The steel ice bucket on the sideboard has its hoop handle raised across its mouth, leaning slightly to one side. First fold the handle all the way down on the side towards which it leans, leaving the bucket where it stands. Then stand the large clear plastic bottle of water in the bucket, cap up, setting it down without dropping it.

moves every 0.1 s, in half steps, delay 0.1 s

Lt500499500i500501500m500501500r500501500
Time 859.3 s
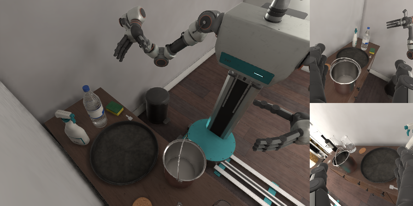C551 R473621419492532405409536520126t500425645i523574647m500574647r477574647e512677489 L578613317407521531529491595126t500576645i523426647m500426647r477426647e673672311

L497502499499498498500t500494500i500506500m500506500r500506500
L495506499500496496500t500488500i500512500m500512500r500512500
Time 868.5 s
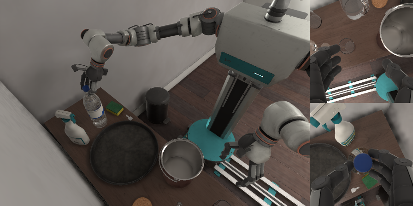C551 R420654393455588483456495589026t500478645i523519646m500522647r477519646e481631473 L566651296468592476459510591079t500550645i523453647m500453647r477453647e658630288

Rt500510495i500498498m500495497r500498498
Rt500521489i500492496m500488495r500493496
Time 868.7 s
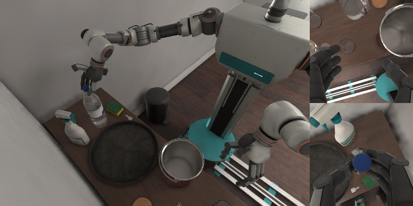C551 R420654393455588483456495589023t500481644i523518646m500522647r477518646e481631473 L566650296468592475459510591079t500550645i523453647m500453647r477453647e658630288

Rt500527484i500486494m500482492r500487494
Rt500524487m500481493
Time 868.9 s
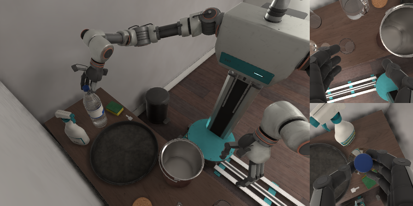C551 R420655393455588483456495589020t500484643i523517645m500522646r477513644e481631473 L566651296468592476459510591079t500550645i523453647m500453647r477453647e658630288

R500496500t500524487i500484494m500476491r500491497
R500494500t500523488r500495499
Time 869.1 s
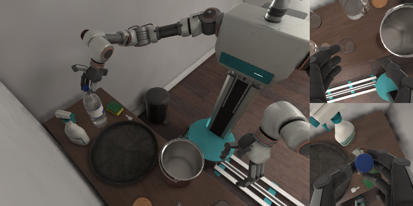C551 R420655392455588483456495590019t500486642i523517645m500523646r477505640e481631473 L566651296468592476459510591079t500550645i523453647m500453647r477453647e658630288

R500492500m500475491r500497500
R500488500i500484494
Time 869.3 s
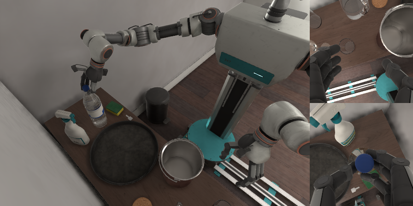C551 R420655392455588483456495590019t500486642i523516645m500523646r477503640e481631473 L566651296468592476459510591079t500550645i523453647m500453647r477453647e658630288

R503486501
R503482501m500474490r500499500
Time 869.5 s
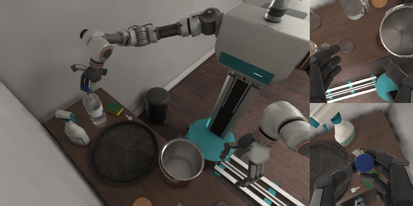C551 R419654392456588483456495589019t500486642i523516646m500523646r477503640e481631473 L565651296468592476459510591079t500550645i523453647m500453647r477453647e658630288

R503476501
R505472501
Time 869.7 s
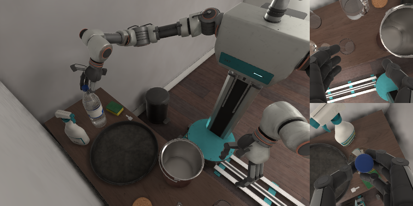C551 R419653392456588483456495589019t500486642i523515646m500522646r477502640e481630472 L565651296468592476459510591079t500550645i523453647m500453647r477453647e658630288

R505468501
R508456502
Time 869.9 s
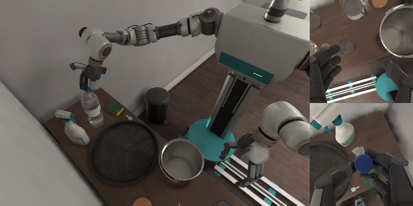C551 R419651392455588483456495589018t500486642i523515646m500522646r477502640e481629472 L565651296468592476459510591079t500550645i523453647m500453647r477453647e658630288

R507456500499500503500
R505464501
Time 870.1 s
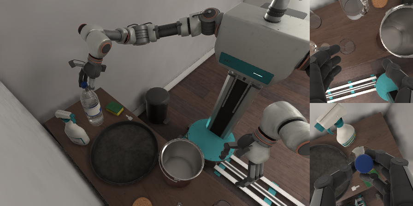C551 R419647392455588483456495589019t500486642i523515646m500522646r477502640e480628472 L565651296468592476459510591079t500550645i523453647m500453647r477453647e658630288

R505474501t500524488i500484493m500473490
R505480501
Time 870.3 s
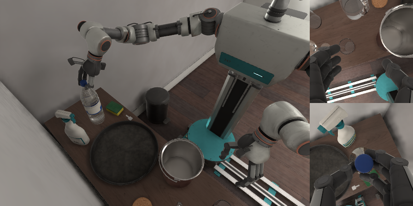C551 R419645392455588483456495589019t500486642i523515646m500523646r477502640e480627471 L565651296468592476459510591079t500550645i523453647m500453647r477453647e658630288

hold
hold
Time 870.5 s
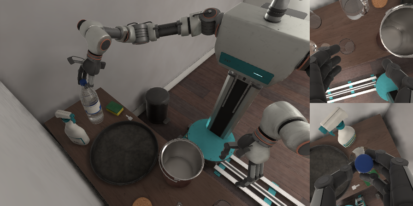C551 R419645392455588483456495589018t500486643i523515646m500523647r477502640e480627471 L565651296468592476459510591079t500550645i523453647m500453647r477453647e658630288

Ri500483492m500472489r500499500
R505488501
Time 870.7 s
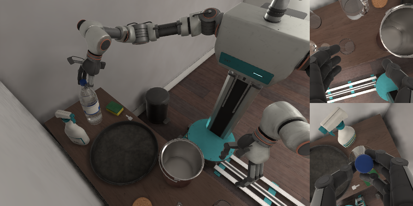C551 R419645392455588483456495589018t500486643i523515646m500523647r477502640e480627471 L565651296468592476459510591079t500550645i523453647m500453647r477453647e658630288

hold
hold
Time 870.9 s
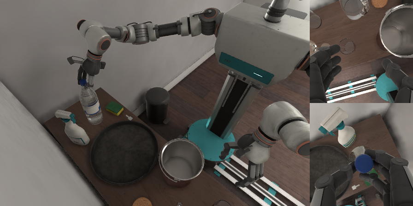C551 R419645392455588483456495589018t500486643i523515646m500522647r477501640e480626471 L565651296468592476459510591079t500550645i523453647m500453647r477453647e658630288

R507488500
R508486502
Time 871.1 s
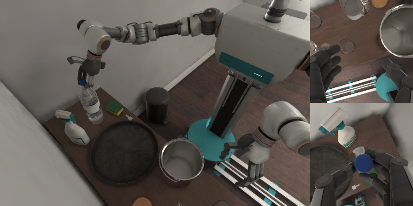C551 R419645392455588483456495590018t500486643i523515646m500522647r477501640e480626471 L565651296468592476459510591079t500550645i523453647m500453647r477453647e658630288

hold
hold
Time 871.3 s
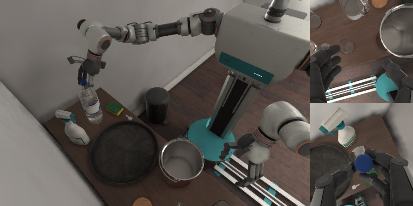C551 R420644393455588483456495589018t500486643i523515646m500522647r477501640e480626471 L565651296468592476459510591079t500550645i523453647m500453647r477453647e658630288

hold
R509484499
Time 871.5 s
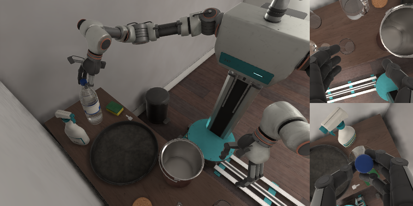C551 R420644393455588483456495589018t500486643i523515646m500522647r477501640e480626471 L565651296468592476459510591079t500550645i523453647m500453647r477453647e658630288

R517476497499498503500
R526466494499494503500
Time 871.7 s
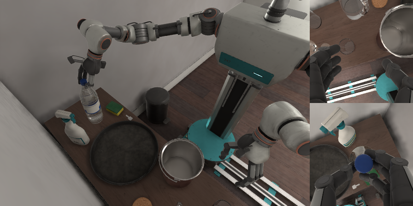C551 R421643392455588482455495589018t500486643i523515646m500522647r477501640e480626471 L565651296468592476459510591079t500550645i523453647m500453647r477453647e658630288

R535454493499494503500
R545444489501492502500
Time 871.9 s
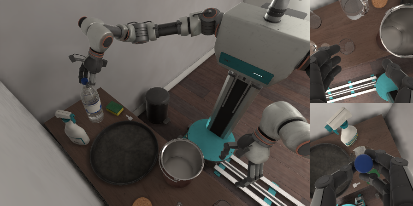C551 R423641391455588481453495588018t500486643i523515646m500522647r477501640e480626471 L565651296468592476459510591079t500550645i523453647m500453647r477453647e658630288

R554436484501488502500
R564430478501486502500
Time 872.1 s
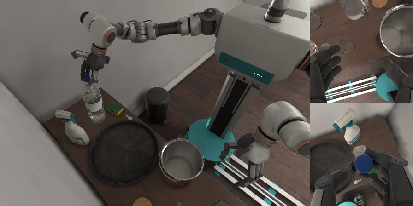C551 R429634389456588479449495586018t500486643i523515646m500522647r477501640e480623470 L565651296468592476459510591079t500550645i523453647m500453647r477453647e658630288

R573428475499486503500e496474486
R581430472498484501500t500524488i500483492m500471488r500499500e495460491
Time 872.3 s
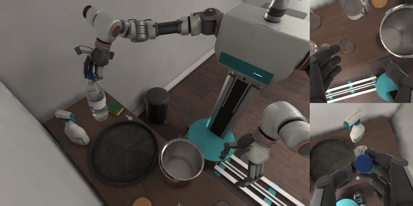C551 R437627386457587477444495583019t500486643i523515646m500522647r477501640e479620468 L565651296468592476459510591079t500550645i523453647m500453647r477453647e658630288

R585434470500484500500e494444494
R584436466500482500500e497436490 Le498502501
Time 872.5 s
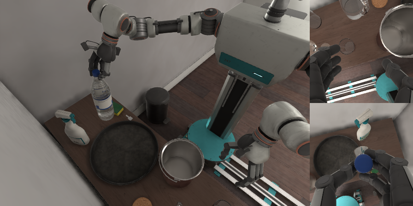C551 R446620383459587474439495579018t500486643i523515646m500522647r477501640e478614467 L565651296468592476459510591079t500550645i523453647m500453647r477453647e658630288

R585440463500482500500e499434487 Le498502501
R586446460501482502500e502436487
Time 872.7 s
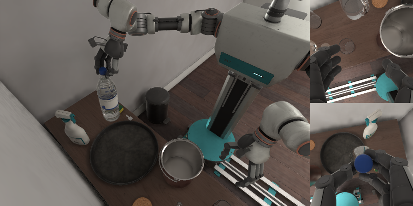C551 R455615378461587472434495575018t500486643i523514646m500522647r477500640e478607466 L565651296468592476459510591079t500550645i523453647m500453647r477453647e657630288

R588450457498482501500e504444475
R589452454498482501500e506450466
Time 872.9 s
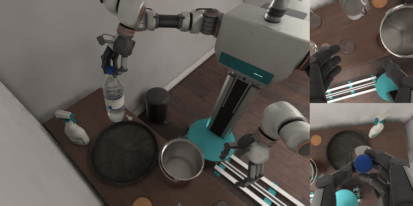C551 R464610374462587469429495570019t500486643i523514646m500522647r477500640e479601463 L565651296468592476459510591079t500550645i523453647m500453647r477453647e657630288

R590456451500480500500e508456458
R589460449500480500500e511452456
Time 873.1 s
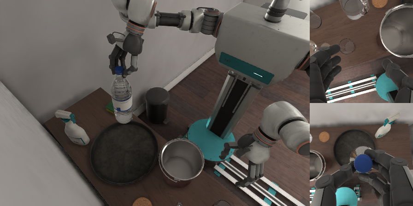C551 R474606368465587466424494565019t500485643i523515646m500522647r477500640e479596458 L565651296468592476459510591079t500550645i523453647m500453647r477453647e657630288

R588466448500482500500e514452457
R588470445498482501500e516468444
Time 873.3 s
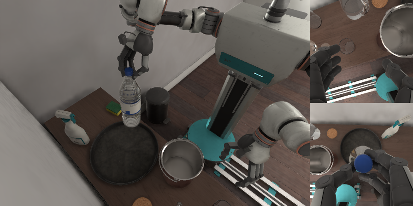C551 R481604363467588465420494560018t500485643i523514646m500522647r477500640e480594456 L565651296468592476459510591079t500550645i523453647m500453647r477453647e658630288

R587474443498482501500e518480436
R585478440498482501500e521480434
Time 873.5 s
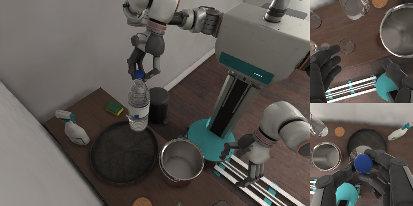C551 R491602357470588463416495555018t500485643i523514646m500522647r477500640e482590449 L565651296468592476459510591079t500550645i523453647m500453647r477453647e657630288

R586482437499482503500e526480434
R587484439499482503500e528482434
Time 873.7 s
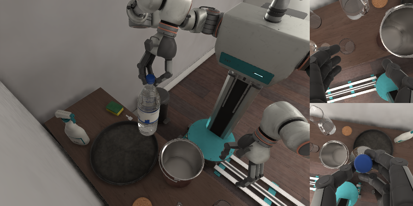C551 R502600348473588460412494547019t500485644i523514646m500522647r477500640e486587438 L565651296468592476459510591079t500550645i523453647m500453647r477453647e657630288

R584486438498484501500e532486432
R580488438498484501500e534486436
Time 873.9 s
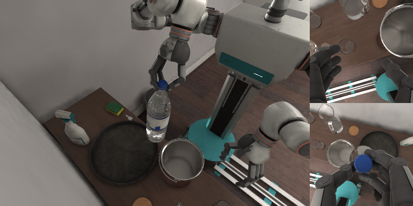C551 R509600342475588459410494543018t500485643i523514646m500522647r477500640e488586434 L565651296468592476459510591079t500550645i523453647m500453647r477453647e657631288

R574492444498484501500e533490443
R566492451498486501500e531492451
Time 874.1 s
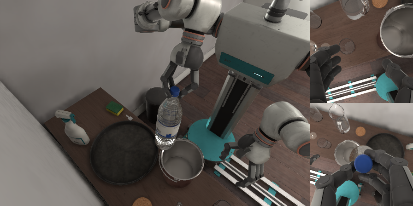C551 R520600334478588458407495536018t500485643i523514646m500522647r477500640e494585423 L566651296468592476459510591079t500550645i523453647m500453647r477453647e657630288

R556490457497488502500e530492457
R543490467497490502500e522494471
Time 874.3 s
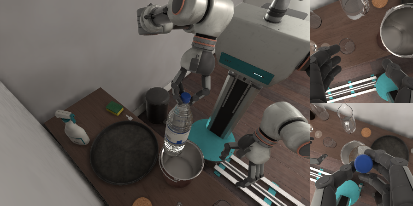C551 R524600329480588457406495533018t500485644i523514646m500522647r477500640e495584420 L566651296468592476459510591079t500550645i523453647m500453647r477453647e657630288

R535490477498494501500e519494477
R524490486498496501500e514494485
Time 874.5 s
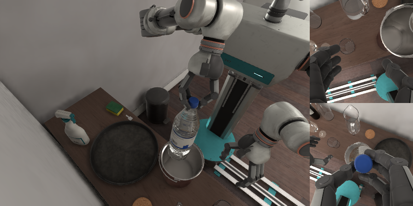C551 R529600326482588456405495529018t500485644i523514646m500522647r477500640e498584416 L566651296468592476459510591079t500550645i523453647m500453647r477453647e657630288

R516490493t500524488i500483492m500471487e508496493
Re503494498
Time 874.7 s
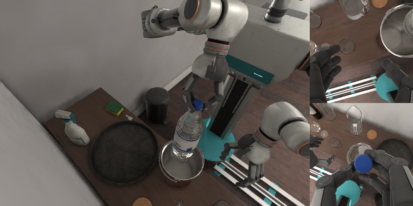C551 R531600324482588456404495528018t500485644i523514646m500522647r477500640e500584413 L566651296468592476459510591079t500550645i523453647m500453647r477453647e657630288

hold
hold
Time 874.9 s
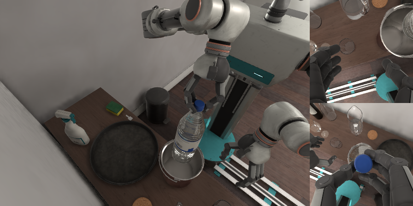C551 R531600323482588456404495528019t500485644i523514646m500522647r477500640e501583413 L566651296468592476459510591079t500550645i523453647m500453647r477453647e657630288

hold
hold
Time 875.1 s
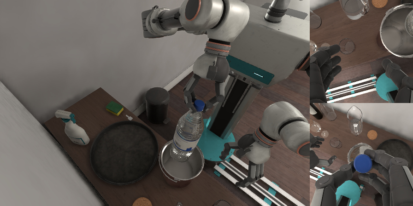C551 R531600323482588456404495528019t500485644i523514646m500522647r477500640e501583413 L565651296468592476459510591079t500550645i523453647m500453647r477453647e657630288

R504492502497498502500
R503496505
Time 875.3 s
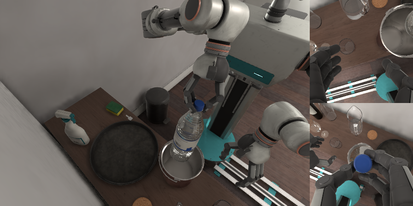C551 R531600323482588455404495528019t500485644i523514646m500522647r477500640e500584413 L566651296468592476459510591079t500550645i523453647m500453647r477453647e658630288

R500506507
R496520509
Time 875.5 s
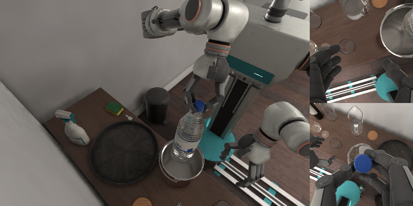C551 R531601324483587455404495527019t500485644i523514646m500521647r477500640e500585413 L566651296468592476459510591079t500550645i523453647m500453647r477453647e658630288

R494538513
R496556512
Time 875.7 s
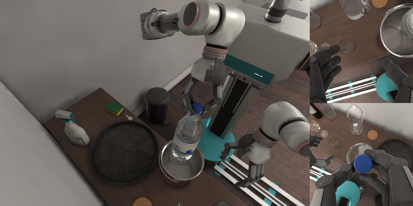C551 R530606325482587455404495527019t500485644i523514646m500521647r477500640e498588415 L566651296468592476459510591079t500550645i523453647m500453647r477453647e658630288

R498572508
R500580504
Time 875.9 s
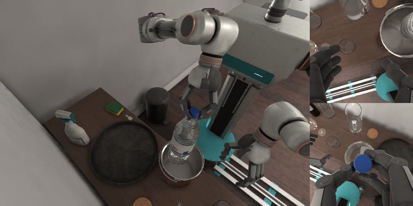C551 R530615325482587455404495527019t500485644i523514646m500522647r477500640e496593416 L565651296468592476459510591079t500550645i523453647m500453647r477453647e658630288

R502586503
R502586503
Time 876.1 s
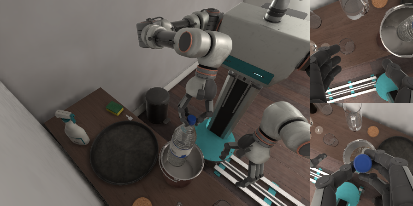C551 R530623325482587455404495527019t500485644i523514646m500522647r477500640e495595416 L565651296468592476459510591079t500550645i523453647m500453647r477453647e658630288

R502586503
R505574504
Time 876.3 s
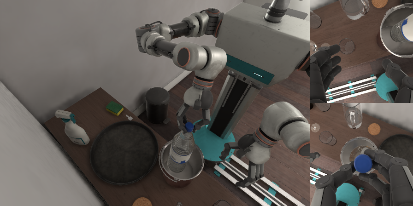C551 R530637325482587455404495527018t500485644i523514646m500521647r477500640e493604418 L566651296468592476459510591079t500550645i523453647m500453647r477453647e658630288

R503558505
R503538505
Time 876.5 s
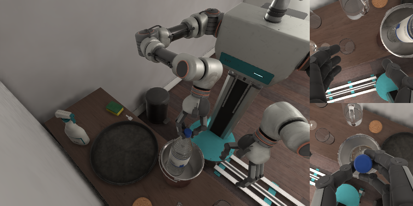C551 R530643325483587455404495527019t500485644i523514646m500521647r477500640e493607418 L565651296468592476459510591079t500550645i523453647m500453647r477453647e658630288

R503524505
R502512503
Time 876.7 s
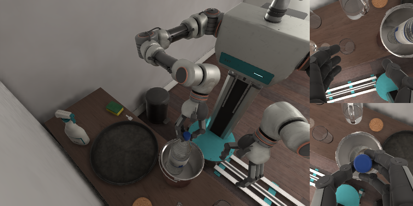C551 R530648325483587455404495527019t500485644i523514646m500521647r477500640e493610419 L565651296468592476459510591079t500550645i523453647m500453647r477453647e658630288

R504510502
R503508501501500502500
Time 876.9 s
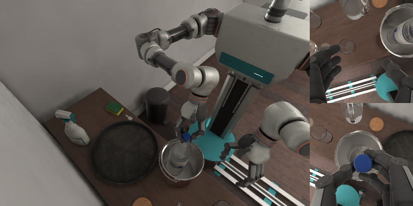C551 R530650325482587455404495528019t500485644i523514646m500521647r477500640e492611419 L566651296468592476459510591079t500550645i523453647m500453647r477453647e658630288

R502504496
R501500490503500501500t500524489
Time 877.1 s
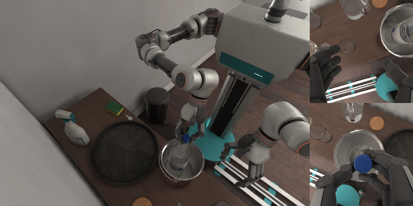C551 R530652325482588456404495527018t500485644i523514646m500521647r477500640e493612419 L565651296468592476459510591079t500550645i523453647m500453647r477453647e658630288

R500496488505500501500
R500494488505500501500
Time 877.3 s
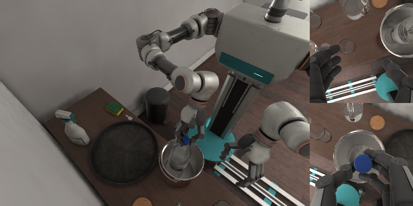C551 R529653323483589458404494527019t500485644i523514646m500521647r477500640e494612416 L566651296468592476459510591079t500550645i523453647m500453647r477453647e657630288

R500496488503500501500
R499498491503500501500
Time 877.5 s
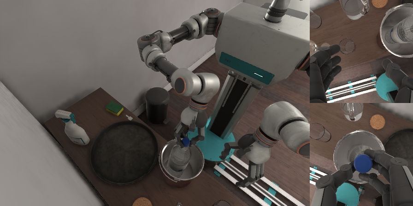C551 R529653321483590460404494527018t500485644i523514646m500521647r477500640e495612415 L566651296468592476459510591079t500550645i523453647m500453647r477453647e657630288

R501500497
R502508499500500500500t500512495i500491496m500485495
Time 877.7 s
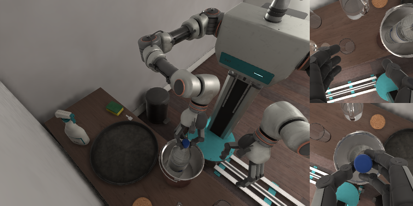C551 R529653321483590461404494527018t500485644i523514646m500522647r477500640e496612414 L566651296468592476459510591079t500550645i523453647m500453647r477453647e657630288

Rt500499500i500500501m500499500
Ri500501500m500501500r500501500
